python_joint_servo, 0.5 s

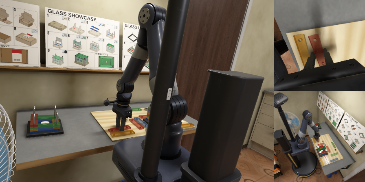R joints -9 30 124 0 26 93, 336 46 23, 1 0 -100, 99 11 1, 29. Torso joints 527. Base. Camera -428 488 463, 80 -54 -26, -52 -84 14
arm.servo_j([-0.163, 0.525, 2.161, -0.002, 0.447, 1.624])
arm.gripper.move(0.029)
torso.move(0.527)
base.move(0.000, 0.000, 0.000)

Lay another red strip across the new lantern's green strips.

arm.servo_j([-0.181, 0.449, 2.144, -0.003, 0.539, 1.621])
arm.gripper.move(0.019)
